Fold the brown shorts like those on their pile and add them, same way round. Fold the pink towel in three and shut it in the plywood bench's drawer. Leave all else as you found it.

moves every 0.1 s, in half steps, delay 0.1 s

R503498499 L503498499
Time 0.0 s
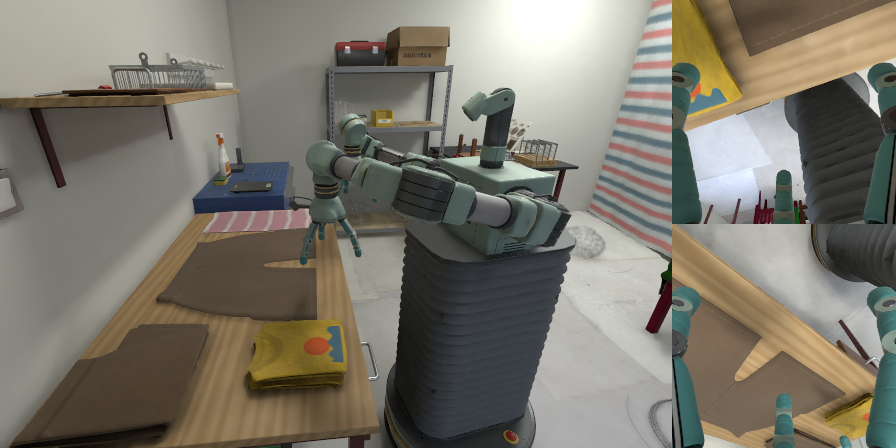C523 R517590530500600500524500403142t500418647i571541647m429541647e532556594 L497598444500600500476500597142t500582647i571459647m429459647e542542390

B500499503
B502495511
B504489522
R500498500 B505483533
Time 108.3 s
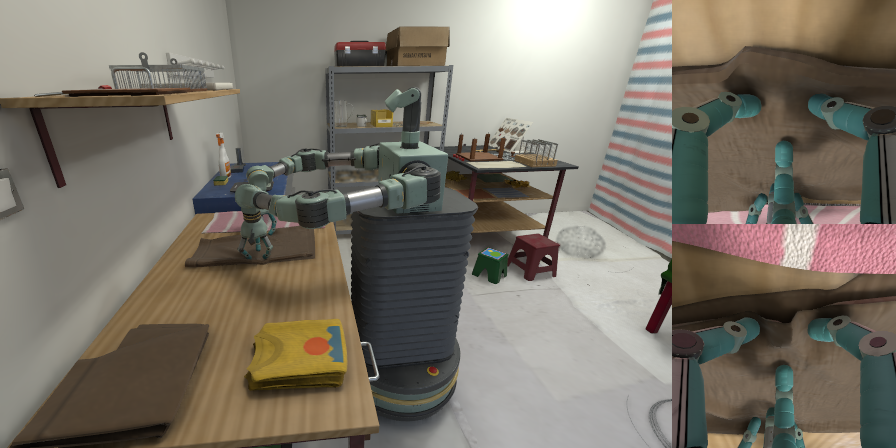C523 R426641564502599486594493467049t500468645i527516645m470517646e471577625 L429641521498599514420507440048t500532646i526484645m471483646e487579470

Rt500519493i475485488m526485488 L504508493t500482493i477514489m525514488
Rt500522491i474484485m526485485 Lt500480492i477514487m524513487
R504504505t500513496i486491493m514492493 L506504497t500489497i488507495m511507495
R504502505t500505500i495497499m506498499 L504500497t500498502i499501503m500500504
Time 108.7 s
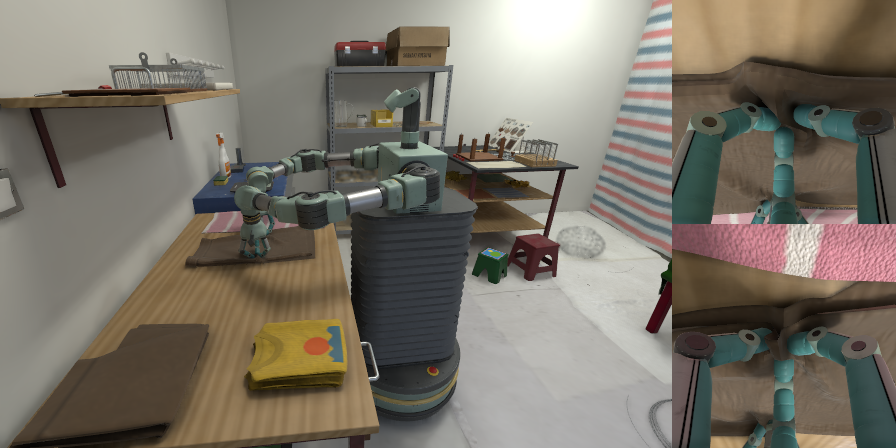C523 R425643565503599486594493467007t500485640i508505638m490504638e471578625 L429643520498599514420507440001t500513639i505497636m494497636e487580469

R502504505t500500502i499499503m502501502 L502502496t500502504i503499505m496497506
R502506505t500500502i501500503m501501502 L502504496t500503502i504499504m496497504
R502508505t500501502i501500503m500501503 L502506496t500504501i508497504m493495504
R502510505t500500502i501500502m500501502 Lt500516504i503500505m500500504
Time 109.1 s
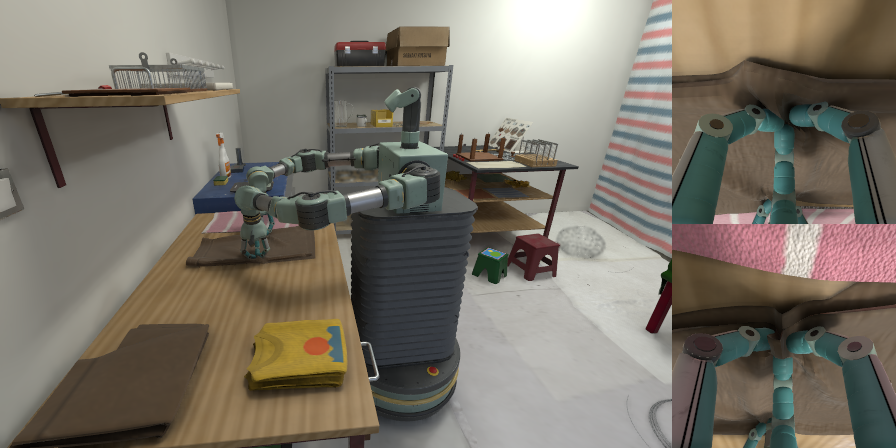C523 R425642565502599486594493467010t500485643i510506642m489505642e471578626 L429642519498599514420507440007t500514642i507494641m490495642e487580469

Rt500497502i504502503m497503503 L503508495t500517503i479513496m524514495
R503510508t500494503i506503503m495504503 Lt500515503i482512497m522513495
Rt500493503i507503503m494504503 L502510492t500505503i496502500m507504498
R500512509t500497502i502500501m501500500 Lt500494503i509491501m495494499
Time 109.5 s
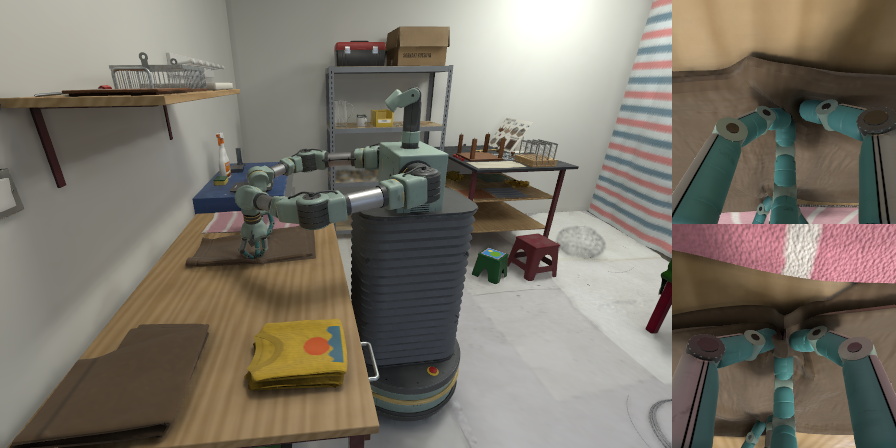C523 R426642565502599486594493467015t500485644i512509644m485509645e471578626 L430642519498599514420507440010t500527644i503503646m493500648e487580469

Rt500503500i496495498m509495496 L500512491t500491502i513489501m491491499
R500510509t500510496i487490492m518490490 L504510493t500499502i510492502m494495500
Rt500516491i478485484m526485482 L506510497t500497501
Rt500517490i477484482m525486481 L506510497t500497501i503500502m501500500
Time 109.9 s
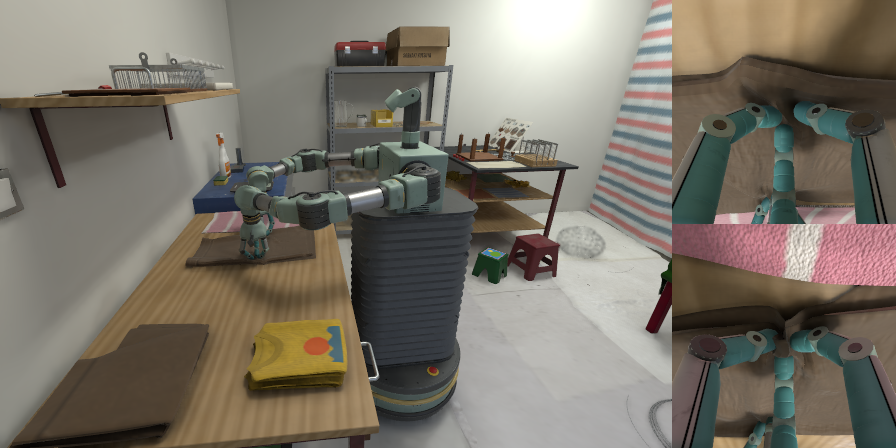C523 R425642566502599486594493467008t500489643i509508643m489506644e471578626 L429642518497599514420506440015t500519645i510493645m487492647e488579468

R502508510i478485484 L507508495m501501500
R502508510 Lt500497501i501502502m503502500
L505510494t500493497i493507496m512507494
R501510512 L505510494t500484492i482513487m524514485
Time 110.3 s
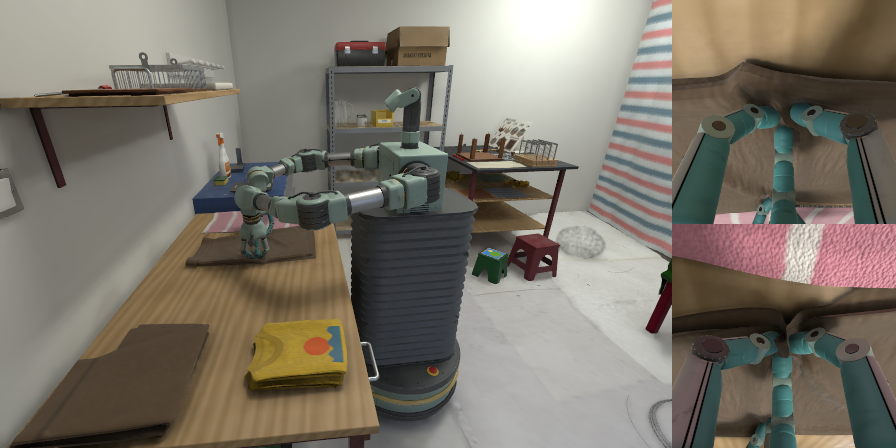C523 R425642566503599486594493467006t500490642i508507642m489504643e471578626 L429642518497599514420506440010t500514646i508493645m487493647e488579468

Rm524488483 L505508494t500477486i475517478m530518475
R501510512 L505506494t500480488i478515481m526516479
R501510512 L504506493
Ri479485484 L504508493
